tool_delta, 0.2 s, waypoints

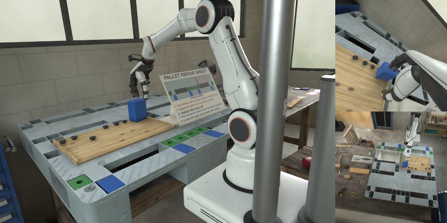R -163 244 1192, 1 100 0, -57 1 82, 86, tips 21 13 177, 34 120 178, 9 120 178, -14 58 94, -30 56 85. Base. Camera 1396, -2 28 96, 100 6 0

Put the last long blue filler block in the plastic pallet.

R491563502499501473499t500500500i500500500m500500500r500500500l500500499 B500501500
